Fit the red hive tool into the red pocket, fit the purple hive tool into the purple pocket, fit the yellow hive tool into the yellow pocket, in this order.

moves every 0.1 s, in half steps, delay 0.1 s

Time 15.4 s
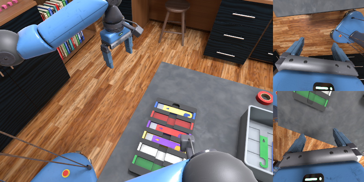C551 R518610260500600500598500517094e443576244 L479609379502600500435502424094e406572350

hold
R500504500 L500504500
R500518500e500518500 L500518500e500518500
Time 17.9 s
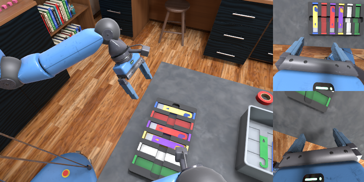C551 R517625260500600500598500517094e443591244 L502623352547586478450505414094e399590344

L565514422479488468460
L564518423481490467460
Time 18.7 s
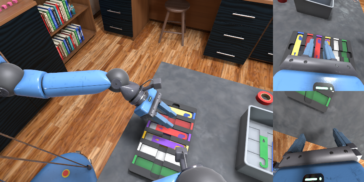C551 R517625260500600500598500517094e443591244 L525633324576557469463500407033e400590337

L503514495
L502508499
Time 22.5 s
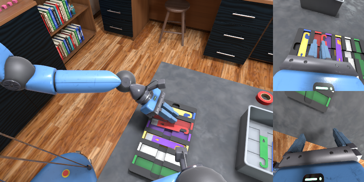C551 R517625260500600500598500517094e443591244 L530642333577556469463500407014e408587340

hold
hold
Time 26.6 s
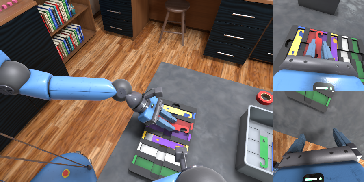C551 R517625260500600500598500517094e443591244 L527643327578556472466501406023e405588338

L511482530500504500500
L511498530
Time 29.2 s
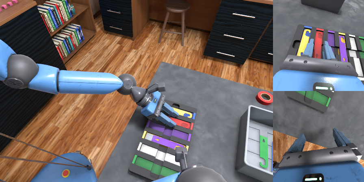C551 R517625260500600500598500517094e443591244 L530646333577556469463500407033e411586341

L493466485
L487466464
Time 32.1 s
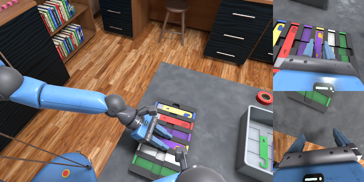C551 R517625260500600500598500517094e443591244 L521648311576557470463500407027e400590334

hold
hold
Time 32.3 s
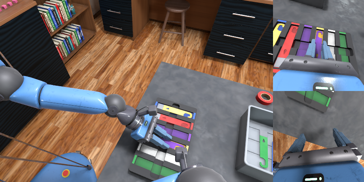C551 R517625260500600500598500517094e443591244 L521648311576557470463500407023e400590334

hold
L500492500
L500486500
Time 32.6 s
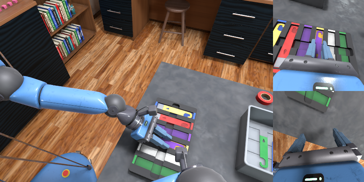C551 R517625260500600500598500517094e443591244 L521647311576557470463500407023e400590334

L501478504
L504472512
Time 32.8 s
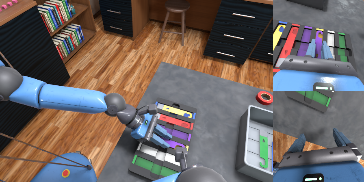C551 R517625260500600500598500517094e443591244 L521646312576557470463500407023e400590334

L513472528
L517480543
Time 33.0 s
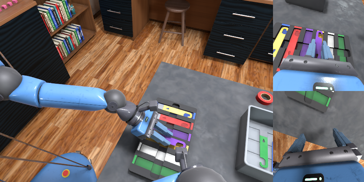C551 R517625260500600500598500517094e443591244 L522643313576557470463500407023e399590334

L517496543
L513510536
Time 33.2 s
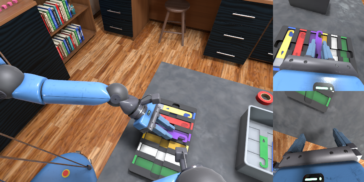C551 R517625260500600500598500517094e443591244 L524641319576557470463500407023e401590335

L508512519
L503508507
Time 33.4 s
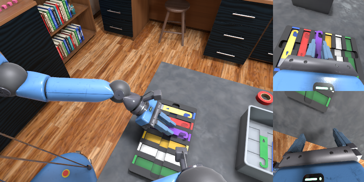C551 R518625260500600500598500517094e443591244 L525642322576557469463500407023e403589336

L500506503
hold
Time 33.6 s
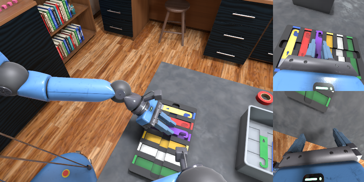C551 R517625260500600500598500517094e443591244 L526643322576557469463500407023e404589337

hold
hold
L499504498
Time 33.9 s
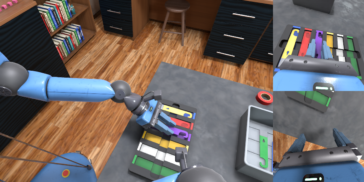C551 R517625260500600500598500517094e443591244 L526643322576557470463500407023e404589337

L499510498
L500512500
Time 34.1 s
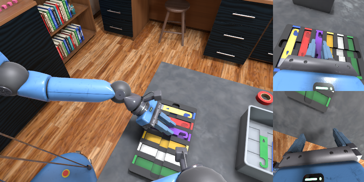C551 R517625260500600500598500517094e443591244 L526644322576557470463500407023e404589337

L500512500
L498510501
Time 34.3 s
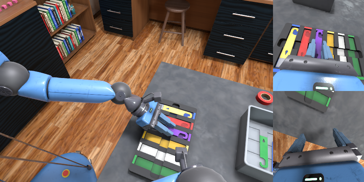C551 R517625260500600500598500517094e443591244 L526646322576557470463500407023e404589337

L500508500
L500506500
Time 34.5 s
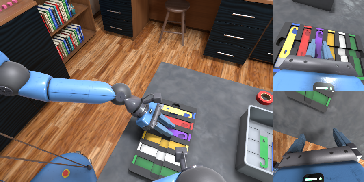C551 R517625260500600500598500517094e443591244 L525647322576557470463500407023e405588337

L500504500500500500510
hold
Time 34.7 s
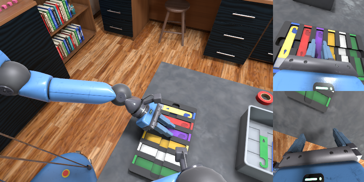C551 R517625260500600500598500517094e443591244 L526648322576557470463500407023e405588337

hold
hold
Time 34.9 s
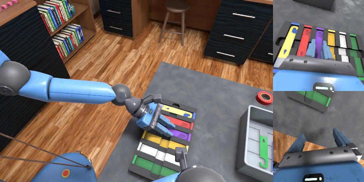C551 R517625260500600500598500517094e443591244 L526648322576557470463500407023e405588337

hold
hold
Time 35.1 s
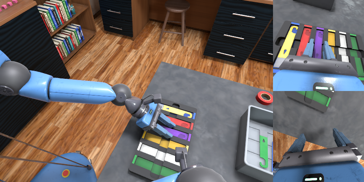C551 R517625260500600500598500517094e443591244 L526648322576557470463500407033e405588337

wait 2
L499492498
L500484500
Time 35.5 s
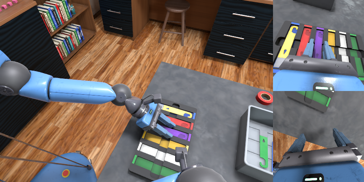C551 R517625260500600500598500517094e443591244 L526648322576557470463500407033e405588337

L502474506499500498500
L505466516
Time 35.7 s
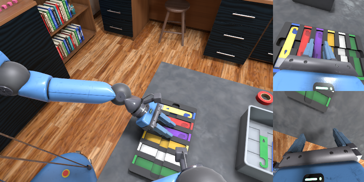C551 R517625260500600500598500517094e443591244 L526646322576557470463500407033e404588337

L513466536
L522470552499500498500
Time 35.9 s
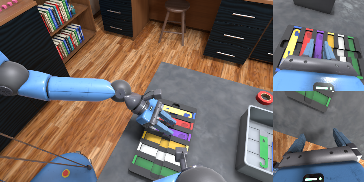C551 R517625260500600500598500517094e443591244 L526643324577556469463500407033e404589337

L527482565
L528496573499500498500
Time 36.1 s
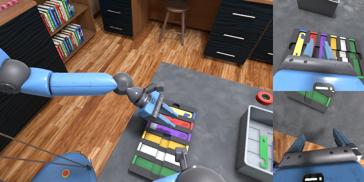C551 R517624260500600500598500517094e443591244 L528639330577556469463500407033e406588339

L523504561
L517510543
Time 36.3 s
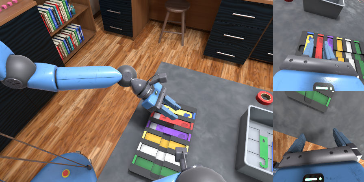C551 R517625260500600500598500517094e443591244 L532639338577555469463500407033e410586342

L509510524502498499500
L503510510
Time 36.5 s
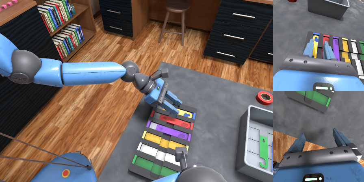C551 R518625260500600500598500517094e443591244 L534640343577555469463499407033e413584345

L500506503
L500502500500500500500
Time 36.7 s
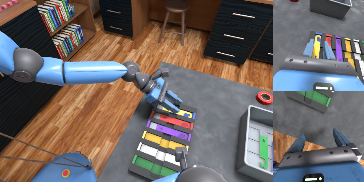C551 R517625260500600500598500517094e443591244 L534641344578555470463500407033e414583345

L500500500
hold
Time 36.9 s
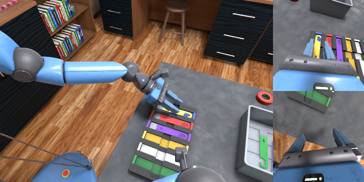C551 R517625260500600500598500517094e443591244 L534641344578555469463500407033e415583345

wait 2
L500504500
L500510500
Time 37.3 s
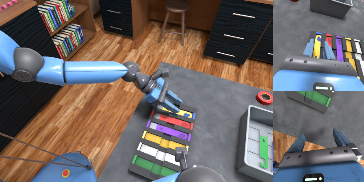C551 R517625260500600500598500517094e443591244 L534641344578555470463500407033e415583345

L500518500
L498522501
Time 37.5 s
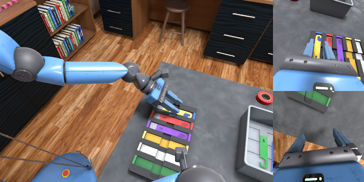C551 R517625260500600500598500517094e443591244 L534642344578555470463500407033e415583345

L498518501
L500514500
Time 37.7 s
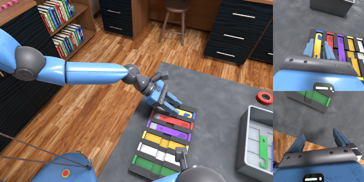C551 R517625260500600500598500517094e443591244 L534645344578555469463500407033e416582346

L499510498
L499504498
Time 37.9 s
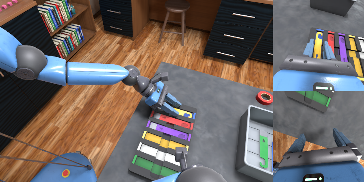C551 R517625260500600500598500517094e443591244 L534647344578555469463500407033e417581346

hold
L500500500
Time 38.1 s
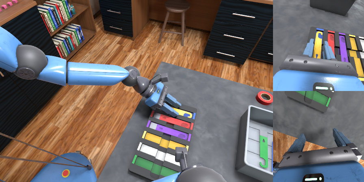C551 R517625260500600500598500517094e443591244 L534647344578555469463500407033e418581346

L500500500500500500481
hold
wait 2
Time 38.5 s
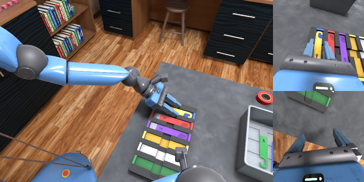C551 R517625260500600500598500517094e443591244 L534647344578555469463500407033e418581346

hold
hold
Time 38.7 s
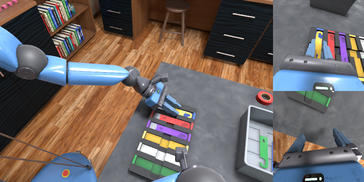C551 R517625260500600500598500517094e443591244 L534647344578555470463500407023e418581346

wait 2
L500494500
L499486498
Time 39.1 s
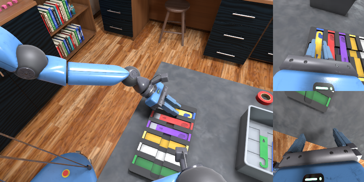C551 R517625260500600500598500517094e443591244 L534647344578555469463500407023e418581346

L494478489
L491472479
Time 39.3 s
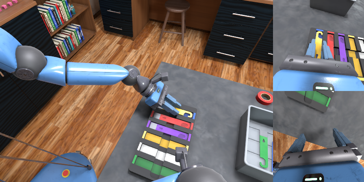C551 R518625260500600500598500517094e443591244 L534645344578555470464500407023e417582346

L485472463
L480478447
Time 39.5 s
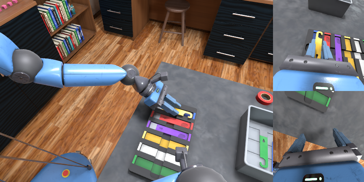C551 R517625260500600500598500517094e443591244 L533642341578555470464500407023e414584344

L472484430
L469490420
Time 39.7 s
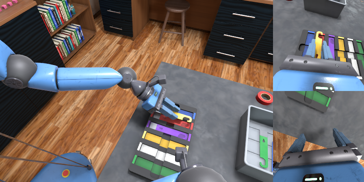C551 R517625260500600500598500517094e443591244 L530640334578555470464500407023e409586342

L468498416499502498500
L469504420
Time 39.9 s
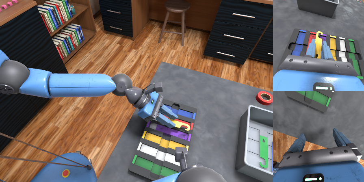C551 R517625260500600500598500517094e443591244 L527639325578555470463500407023e404589338

L473510435
L481512454
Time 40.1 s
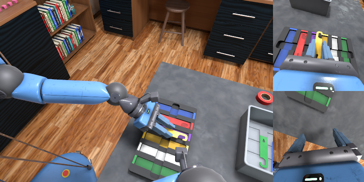C551 R517625260500600500598500517094e443591244 L523640317578554469463500407023e400590336

L490512475
L497512490
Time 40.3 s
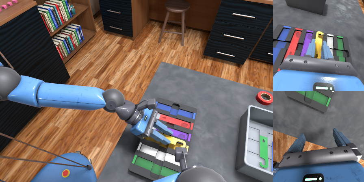C551 R517625260500600500598500517094e443591244 L521642312578554469463500407023e398591334

L497508497
L499502498
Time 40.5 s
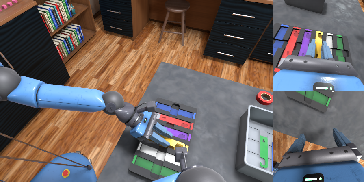C551 R517625260500600500598500517094e443591244 L521643311578554469463500407023e398591334

hold
hold
L500504500
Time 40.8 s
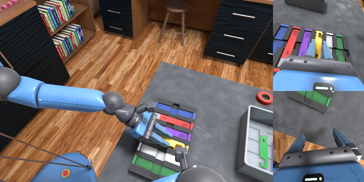C551 R517625260500600500598500517094e443591244 L521643311578554469463500407023e398591334

L500508500
L500512500501498502500
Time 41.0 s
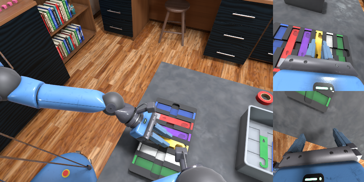C551 R517625260500600500598500517094e443591244 L521644311578554469463500407023e398591334

L500512500
L500510500500500500500
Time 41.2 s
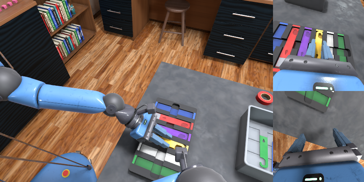C551 R517625260500600500598500517094e443591244 L521645311578555470464500407023e399591334

L500508500
L500506500
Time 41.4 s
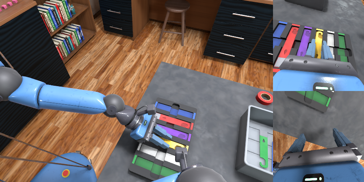C551 R517625260500600500598500517094e443591244 L521647311578555469463500407023e399590334

L500504500500500500510
hold
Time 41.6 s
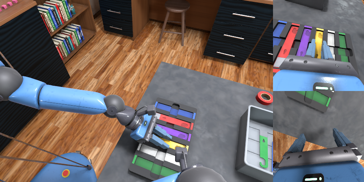C551 R517625260500600500598500517094e443591244 L521647311578555469463500407023e399590334

hold
hold
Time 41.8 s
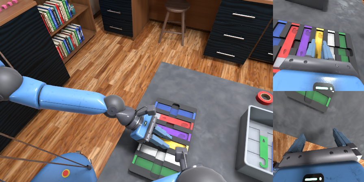C551 R517625260500600500598500517094e443591244 L521647311578555469463500407027e399590334

hold
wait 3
L500490500
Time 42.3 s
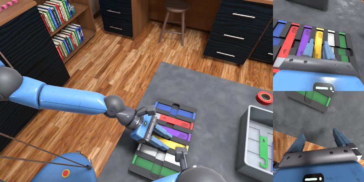C551 R517625260500600500598500517094e443591244 L521647311578555469463500407033e399590334

L500478500
L498462501
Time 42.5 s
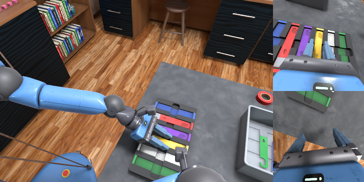C551 R517625260500600500598500517094e443591244 L521647311578555469463500407033e399590334

L494446502500500500540
L485430504500500500540
